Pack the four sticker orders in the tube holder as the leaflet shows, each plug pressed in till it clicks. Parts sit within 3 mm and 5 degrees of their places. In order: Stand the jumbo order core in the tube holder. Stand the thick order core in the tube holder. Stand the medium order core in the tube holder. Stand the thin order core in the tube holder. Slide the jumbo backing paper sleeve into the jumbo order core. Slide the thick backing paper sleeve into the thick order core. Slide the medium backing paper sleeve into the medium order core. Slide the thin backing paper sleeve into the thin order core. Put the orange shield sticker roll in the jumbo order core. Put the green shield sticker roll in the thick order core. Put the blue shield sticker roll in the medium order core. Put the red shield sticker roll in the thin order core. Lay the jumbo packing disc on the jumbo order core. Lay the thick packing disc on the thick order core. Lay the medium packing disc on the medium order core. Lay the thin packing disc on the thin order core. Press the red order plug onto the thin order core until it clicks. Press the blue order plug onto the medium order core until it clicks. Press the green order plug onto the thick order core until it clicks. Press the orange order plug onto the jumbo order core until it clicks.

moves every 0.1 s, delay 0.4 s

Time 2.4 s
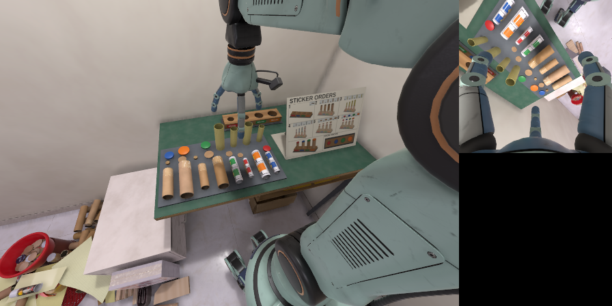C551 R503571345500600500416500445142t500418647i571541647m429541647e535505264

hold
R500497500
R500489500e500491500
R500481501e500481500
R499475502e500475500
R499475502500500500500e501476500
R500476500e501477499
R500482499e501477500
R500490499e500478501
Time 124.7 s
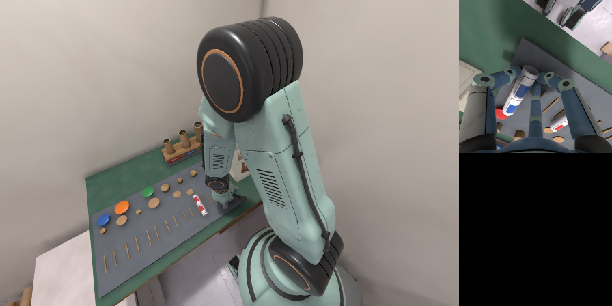C551 R493667319510599507417512445021t500466648i509506647m491506647e502520301

hold
hold
R499491502500499498500
R495481507500497496500
R486471517500492491500
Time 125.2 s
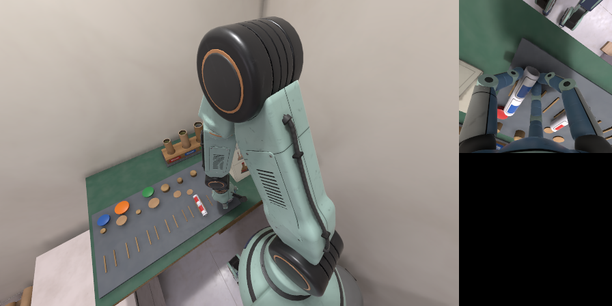C551 R493667319510599507417512445019t500470648i509507647m491507647e502520301

R477465528500487484500
R470463534500482477500
R468464537501479473500
R469467537501478472500
R471469535502477471500
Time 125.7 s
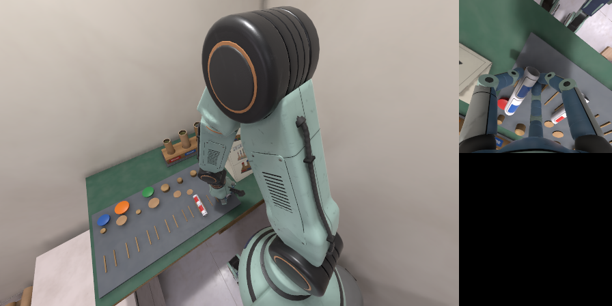C551 R489658325519598508424520438018t500470648i509507647m491507647e504517296

R472472534502476471500
R473473533502475470500
R474474533502476470500
R474475533502476471500
R474476534502475471500
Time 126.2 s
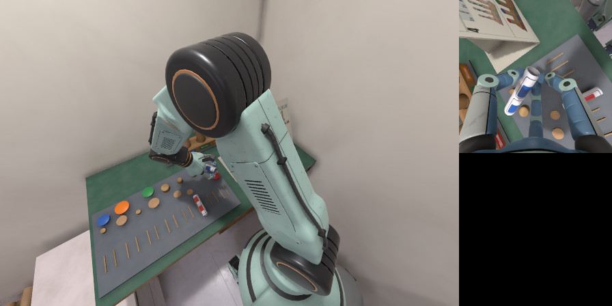C551 R475639344557578525472547417018t500470648i509507647m491507647e487527298

R474476534503475471500
R473476536503475470500
R472475538503476471500
R470475541502476472500
R469476543502477473500
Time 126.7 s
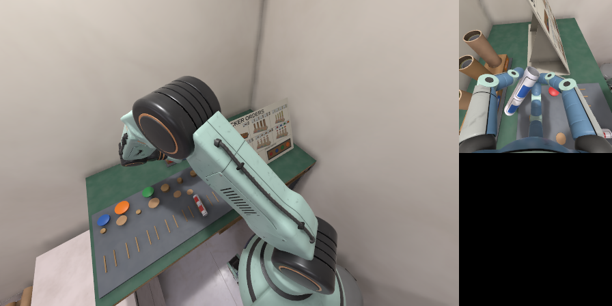C551 R461624363572542555536545419018t500470648i509507647m491507647e473541300

R470481542502480477500
R472488539502484483500
R480499528501490490500
R488508516501495495500
R494508507
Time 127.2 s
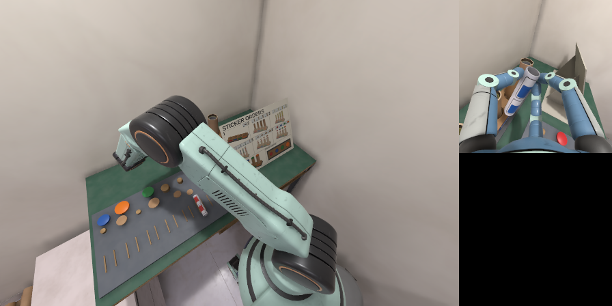C551 R445610385555507583582515444018t500470648i509507647m491507647e469549304

hold
hold
R500500500500499500500
hold
hold
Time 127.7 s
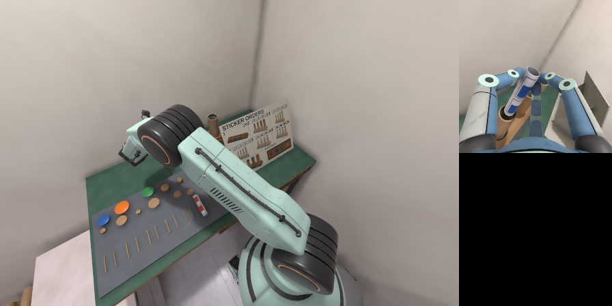C551 R437611396546500589589505454018t500470648i509507647m491507647e467555307

hold
R499502501499500499500
R498504501499500498500
R499505501
R499505500
R500506500
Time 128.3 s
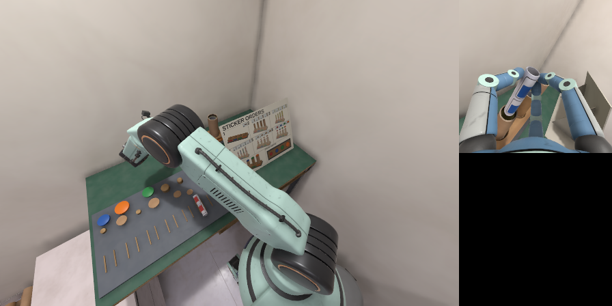C551 R437611396545500589589504455018t500470648i509507647m491507647e467555307

R500507500
R500508500
R500511500
R500518500
R500524501
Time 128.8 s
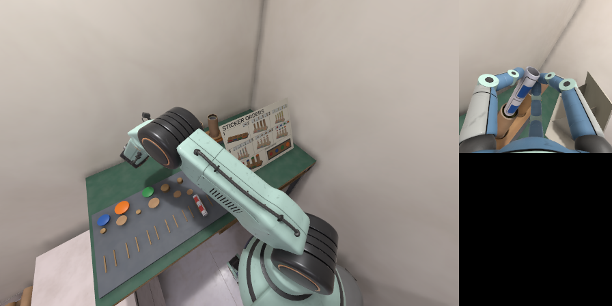C551 R437614396545500589589503455018t500470648i509507647m491507647e466557308

R500528501
R500530500
R499526499
R500520500
R500510500
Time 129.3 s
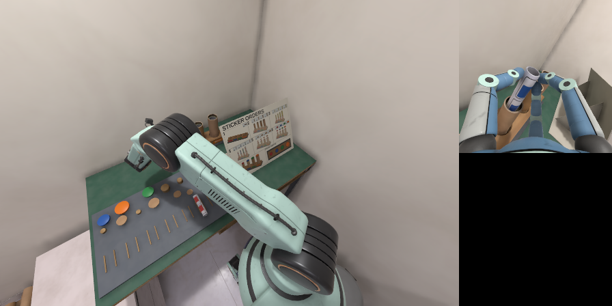C551 R437621396545500589589503455018t500470648i509507647m491507647e464562309

R500503500
hold
hold
Rt500493500i504502500m496502500
Rt500494499
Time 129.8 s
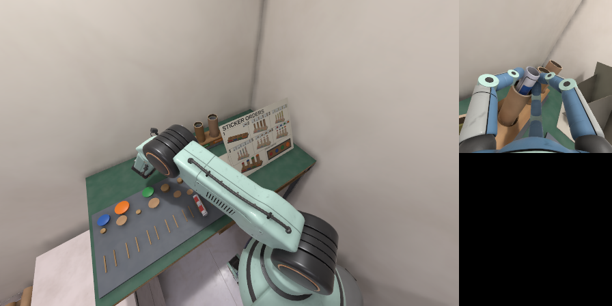C551 R437633396545500589589503455018t500470648i509507647m491507647e462571311

hold
Rt500493499i504502500m496502500
Rt500491500i502502500m496502500
Rt500490500i501501500m495501500
Rm495501501
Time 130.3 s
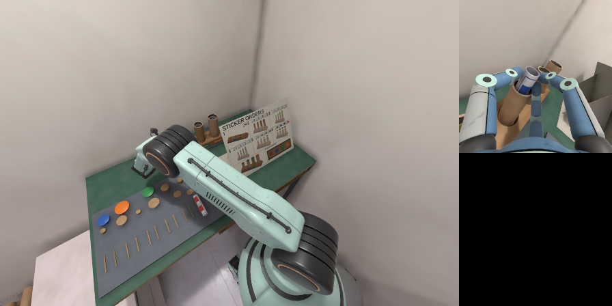C551 R437633396545500589589503455025t500465647i512508647m489508647e462571311

Rm495501502
Rm496499502
Rm499498501
Rm501496501
Rm502496500
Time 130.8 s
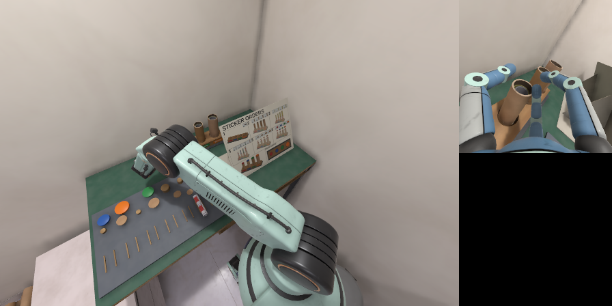C551 R437633396545500589589503455037t500454647i514510647m486510646e461570311

Rm503496500
Rm503498499
Rm501501499
Rm499503499
R500497497m498503500
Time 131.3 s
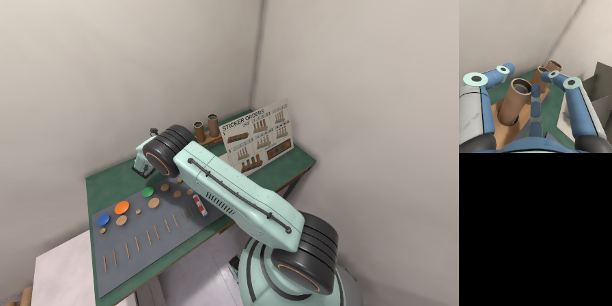C551 R437633396545500589589503455037t500453647i514510647m486508648e462570311

R501489491500501501500
R504487481499505505500
R509495466498511513500t500501500i500499500m499500500
R512504456498517520500t500502500i501499500m498500500
R514509452498522524500t500503500
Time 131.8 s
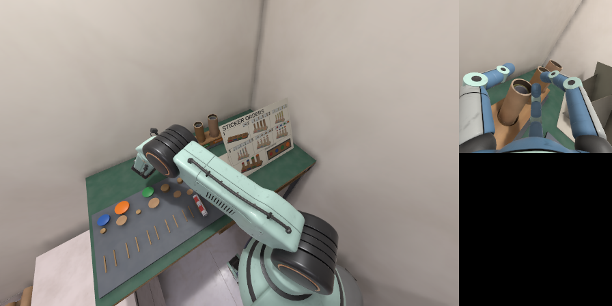C551 R437632395545500589589503455036t500453647i514510647m487509647e462568309

R514511453498524527500m499499500
R514511456497525529500
R513511459497526529500
R512511461497526529500
R512511463497525528500
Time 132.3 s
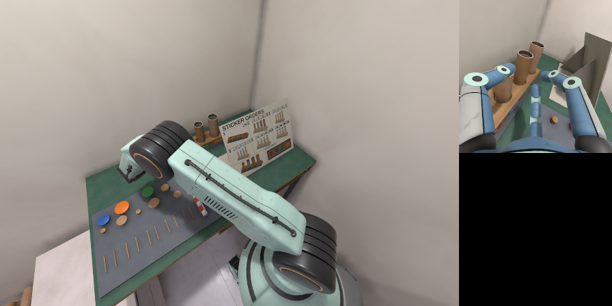C551 R442632377562516577573524436036t500455647i514509647m486509647e461561303

R513510464497525529500
R514511464496525529500
R514511464496525529500
R514512463497525529500
R515512462497525529500
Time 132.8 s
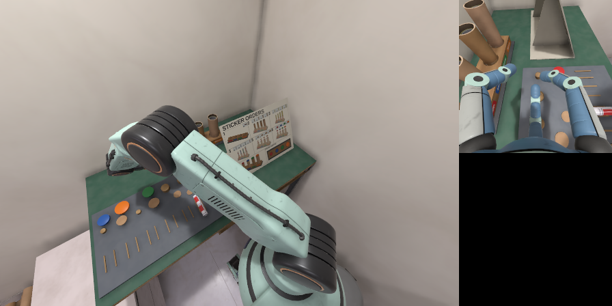C551 R450640352570559541512547413036t500456647i515509647m485508647e470545299

R515514459496525529500
R517516456496525529500
R518517454497524528500
R517518454497520524500
R515518459497516518500
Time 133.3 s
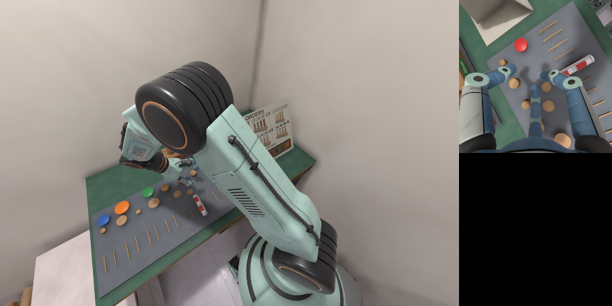C551 R457647330541591512450533420036t500456647i515509647m485508647e488526295

R510515471498509510500
R506510483499504505500
R502505492
R501501498
hold
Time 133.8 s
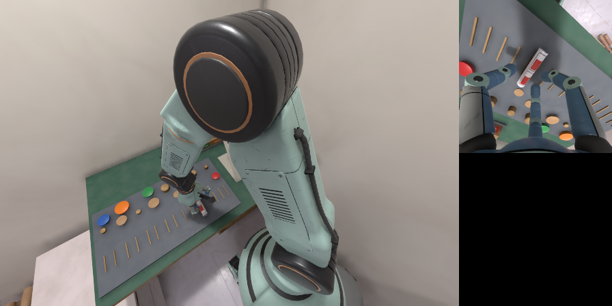C551 R464656307503600501418502443036t500456647i515509647m485508647e499517289

hold
Rt500508499i496498500m504498500
hold
Rt500506500
Ri496497500m504498500
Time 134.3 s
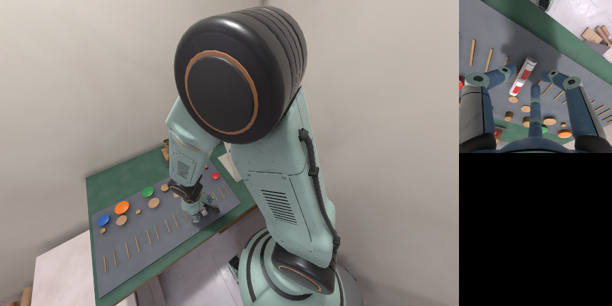C551 R465658304500600500416500445036t500456647i515509647m485508647e500516289

hold
hold
hold
hold
hold
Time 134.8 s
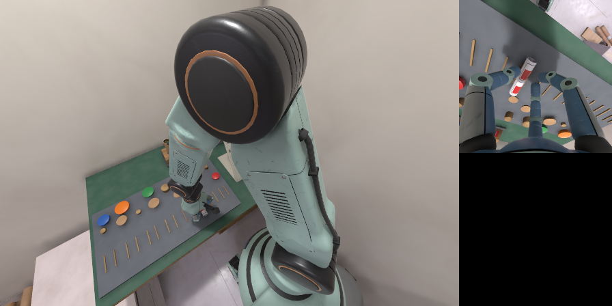C551 R465658304500600500416500445024t500464647i510506647m490506647e500516289

R502511500
R504521500500499500500
R504523501
R503518502
R502510502
hold
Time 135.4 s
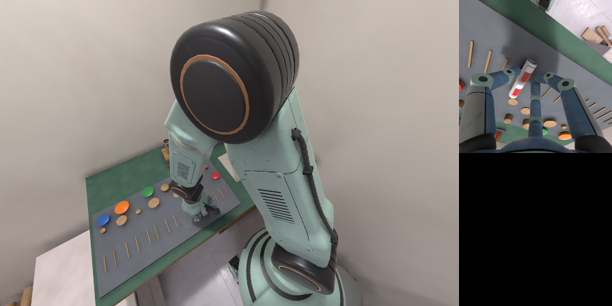C551 R466663304500600500417500444021t500464647i509505647m491505647e496519291

hold
Rt500507500m498499500
Rt500506501m498498500
Rt500506501m497498500
Rt500507500
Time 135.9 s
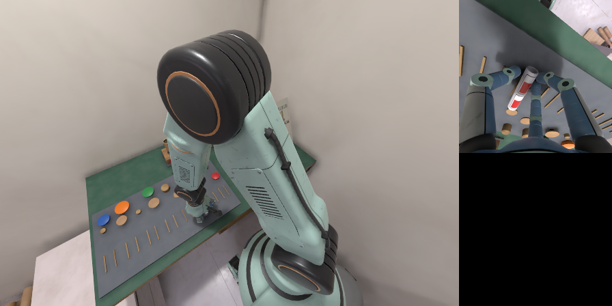C551 R467667305500600500417500444021t500464647i509505647m492505647e493522294

Rt500507500i500500499m497498501
Rt500508499m498498501
Rt500509499i501499499m500497501
Rt500511497i501498499m501497501
Rt500514495i501496499m501497500
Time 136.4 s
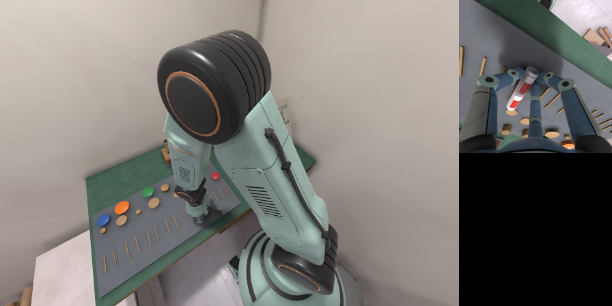C551 R467667304500600500417500444017t500471648i508506647m491505646e493522294

Rt500514495i501495500m501498500
hold
hold
R497490504500498497500t500508497i498497499
R492478510500495494500t500511496i497496499
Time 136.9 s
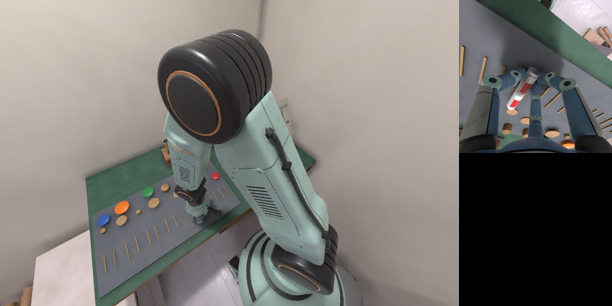C551 R467667305500600500417500444015t500474648i509506646m492506647e493522293

R484469522501489487500t500513494i496494498
R477466533502484480500t500514494i497491497m501496499
R472466538503480476500t500514493i496490496m501496499
R471469539503477473500t500514494m501496500
R473472537503476471500
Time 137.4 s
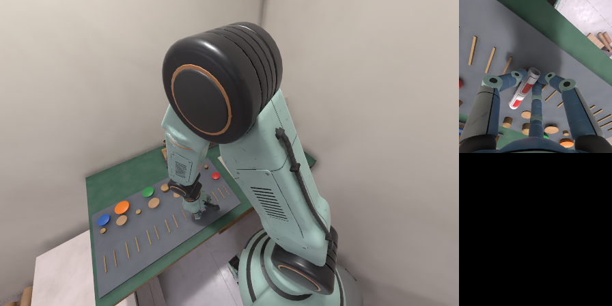C551 R465661308506600500420505440015t500476648i509508648m491508648e495520292

R475474534503476471500
R476476533504476472500
R477478533504476472500
R477479532504475471500
R477480532504475471500
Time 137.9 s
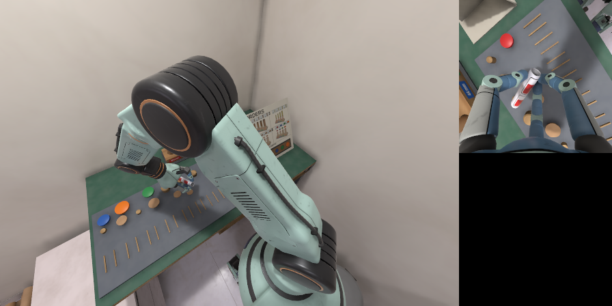C551 R451642330552584517466539414015t500477647i508508648m492509649e479532294

R477481532504476471500
R478481533504476471500
R477481535504475472500
R476480537504474472500
R474480541504475472500
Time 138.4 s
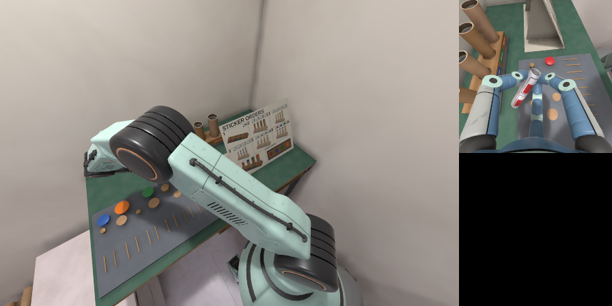C551 R440630347571553546523545414015t500477647i508508648m492509649e466547294

R472481544503476473500
R473486544503479476500
R475492540503483481500
R482503528502490489500
R490510515501495496500
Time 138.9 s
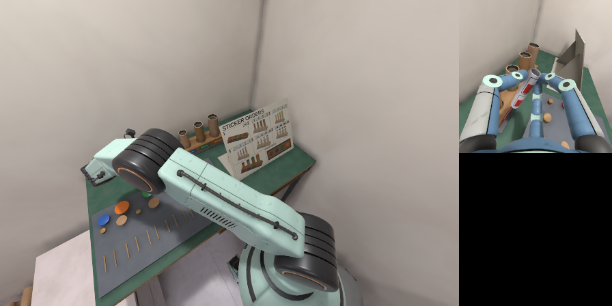C551 R427618369561515578575523438015t500477647i508508648m492509649e458560295

R495509507500497499500
hold
hold
hold
hold
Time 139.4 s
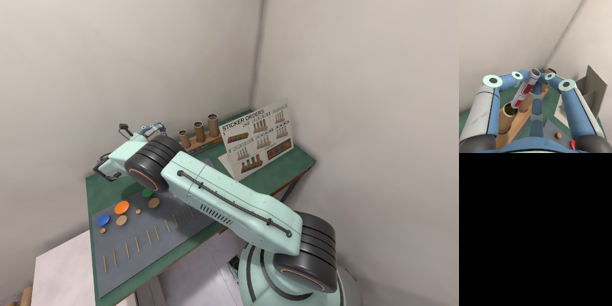C551 R417618384546500589589505454015t500477647i508508648m492509650e456570301

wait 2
R499500501496500501500
R497500501493500501500
R498501501495500501500
R499503500
R500505500
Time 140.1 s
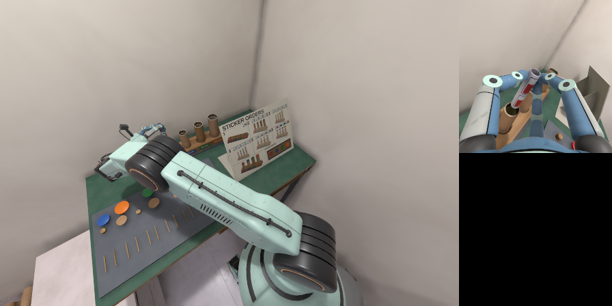C551 R417618384545501589589505455015t500477647i508508648m492509650e457569301

R500506500
R500506500
R500506500
R500509500
R500512500
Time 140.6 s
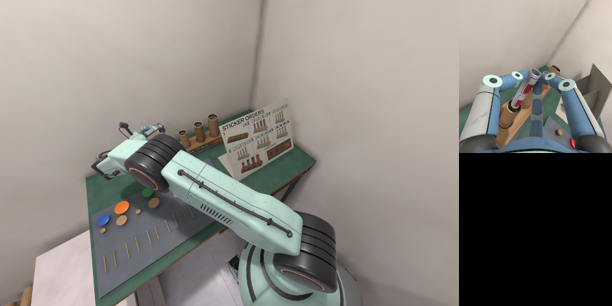C551 R416620385545507589589503455015t500477647i508508648m492509650e457569301

R500521500
R500529500
R500530500
R500525500
R500514500
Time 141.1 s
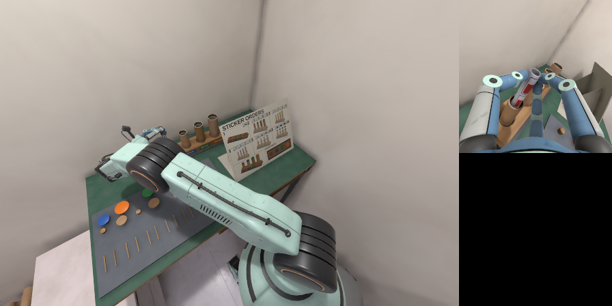C551 R416624385545507589589503455015t500477647i508508648m492509650e456572301

hold
hold
Rt500494500i504502500m498501500
Rt500496498m496502500
Rt500496498
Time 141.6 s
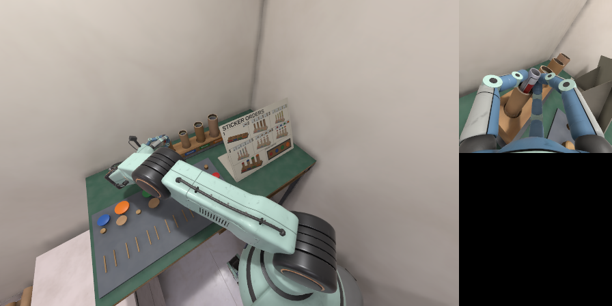C551 R416637385545507589589503455015t500477647i508508648m492509650e454582302

Rt500495498i504502500
Rt500491500i501501500m500500501
Rt500492502i501499500m499499499
Ri501499500m496499500
Ri501498499m495500500
Ri501499499m496500499
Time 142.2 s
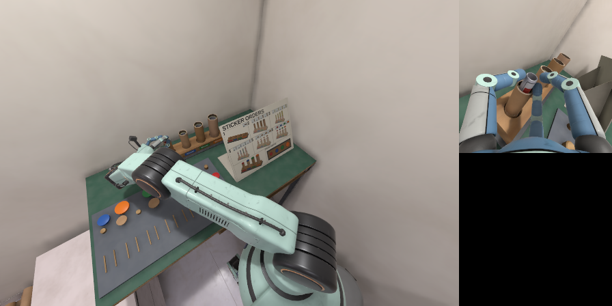C551 R416637385545507589589503455025t500471645i513510647m488511649e454581302

Rm495499500
Rm494498500
Rm493497499
Rm493497499
R499498500m495496499
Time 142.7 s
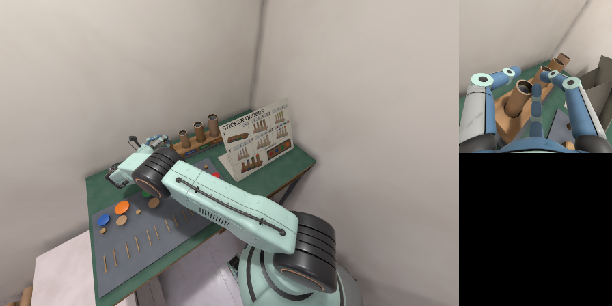C551 R416637385545507589589503455030t500464647i514509647m486510648e454581302

R499490497m497497500
R500482495m500498500
R500480497m503501500
R500484499m504502500
R500492500m503502500
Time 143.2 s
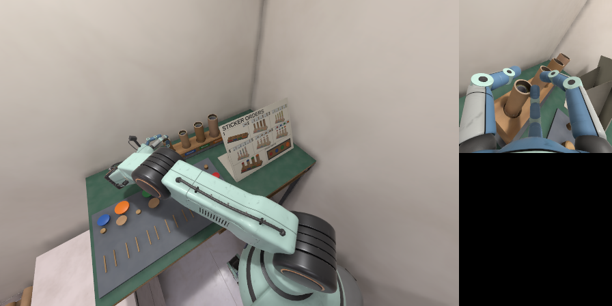C551 R416636384545507589589503455032t500464647i514509646m482507647e454580301

Ri501500500
Rm501501500
hold
Rt500499500i501501500m499501500
Rt500491503i511506504m489506504
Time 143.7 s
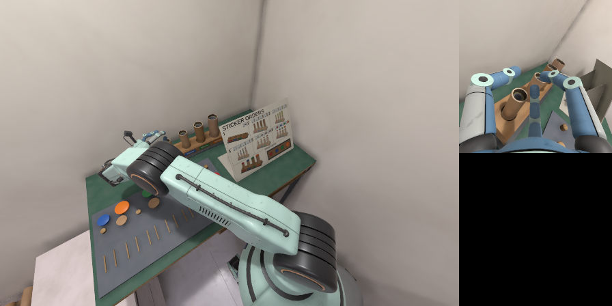C551 R416628383545507589589503455030t500464647i514509646m485508647e455574300

Rt500479504i530517506m470518506
Rt500466502i546526502m454527502
Rt500464497i545526496m455526496
hold
Rt500487497
Rm494503498
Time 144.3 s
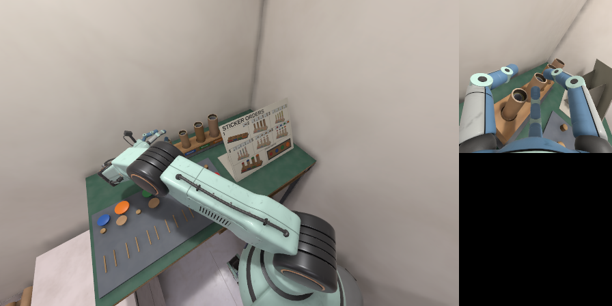C551 R416628383545507589589503455068t500449650i533519652m467519652e455575300

hold
hold
R500499494499501502500t500513500i490494500m510494500
R499498487497503505500m511494500
R498502478494505508500i491495499m509495499
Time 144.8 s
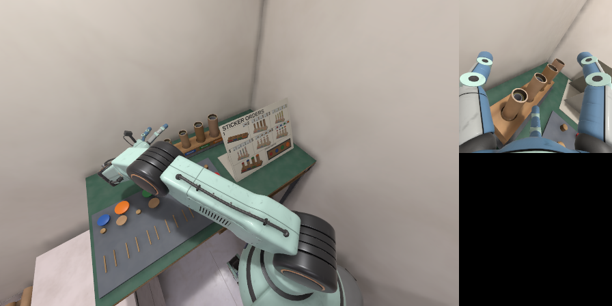C551 R416628383545507589589503455142t500417647i570540647m429541647e455575300

R497508472492507511500t500507499i491495499m509495499
R496510470490509514500t500506500i490495500m510495500
R496512470488510516500t500505500i489494500m510494500
R497512471488510517500t500506500i489494500m511494500
R498511473488511517500t500507500i490494500m510494500
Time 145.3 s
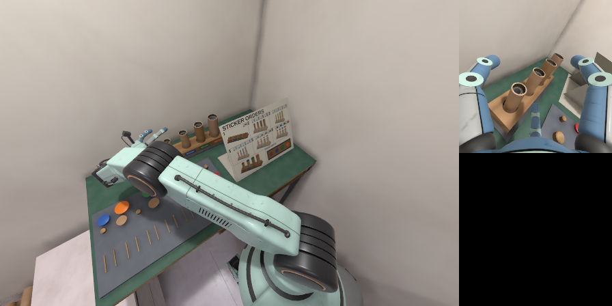C551 R416629376549516586586508450122t500430647i559534647m440535647e454571297

R498511475488511517500t500508500i490494500m510494500
R498511476488511517500t500508500i490494496m510494497
R498511477487511517500t500509500i490494492m510494493
R498511478487510517500t500509500i489493487m510494490
R499511478488510517500t500509499i496497494m505497493
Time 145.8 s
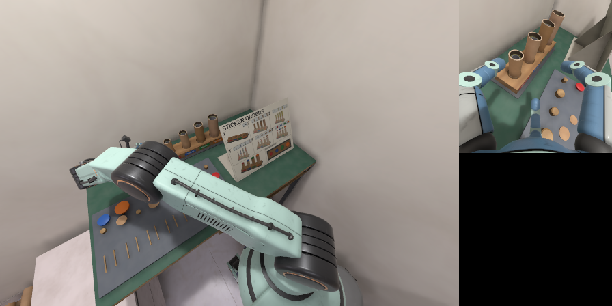C551 R414636360554548569570520432091t500441647i544526647m455526647e455565293

R499511478488511517500t500511493i496498494m504498494
R499512478487511517500t500512490m503498495
R499512478487510517500t500511488
R499513477488510517500t500511495i494496496m507496496
R499514476488511517500t500499501i500500499m500500499
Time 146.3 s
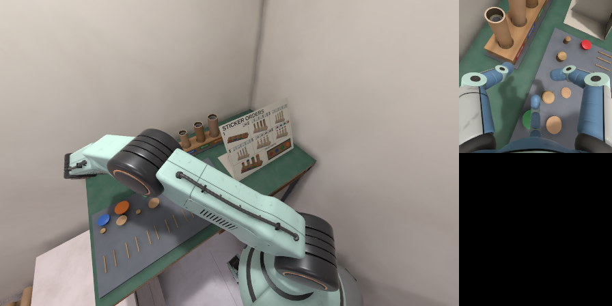C551 R413643347545577546548523415060t500454646i530517636m469518637e460555294

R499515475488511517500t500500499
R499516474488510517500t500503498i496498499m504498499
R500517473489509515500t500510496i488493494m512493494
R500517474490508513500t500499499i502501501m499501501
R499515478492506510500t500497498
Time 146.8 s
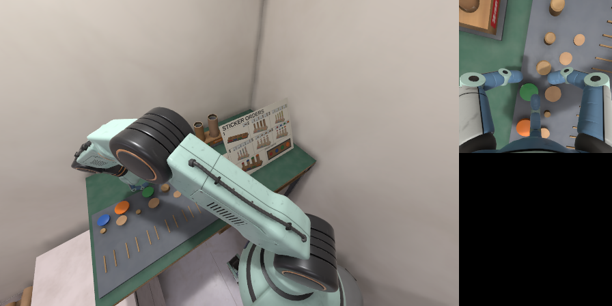C551 R412651333524595520523514404045t500467637i526515631m474515632e467545295

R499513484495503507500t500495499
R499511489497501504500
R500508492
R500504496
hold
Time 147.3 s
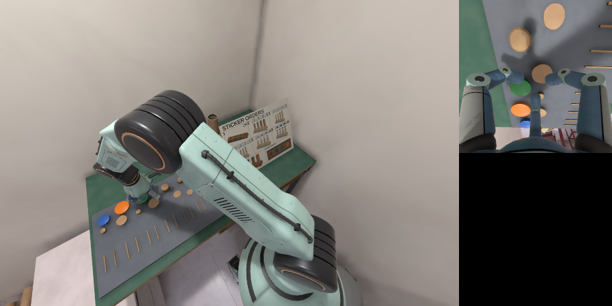C551 R411660319502600502507502400044t500469633i526515632m475515632e471540295

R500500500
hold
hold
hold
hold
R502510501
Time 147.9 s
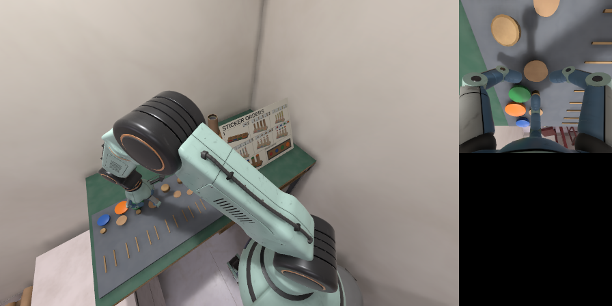C551 R410663316500600500506500400048t500468632i528516633m473516633e471540294

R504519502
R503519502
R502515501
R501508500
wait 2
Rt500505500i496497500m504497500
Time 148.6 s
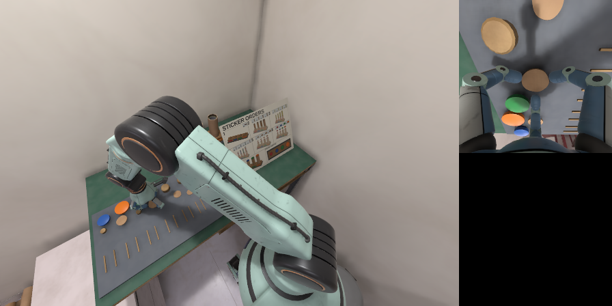C551 R412669317500600500506500400048t500468632i528516633m473516633e469543296

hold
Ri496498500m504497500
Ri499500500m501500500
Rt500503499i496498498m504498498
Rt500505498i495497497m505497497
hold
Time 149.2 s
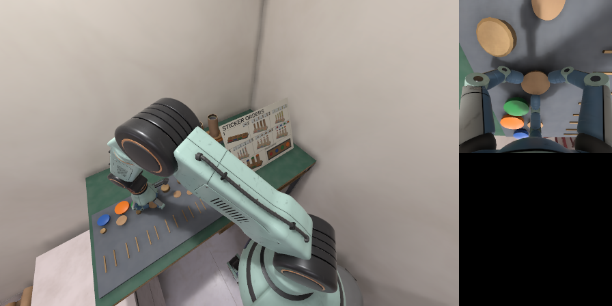C551 R412670317500600500506500400041t500472633i525514633m475514633e468544296

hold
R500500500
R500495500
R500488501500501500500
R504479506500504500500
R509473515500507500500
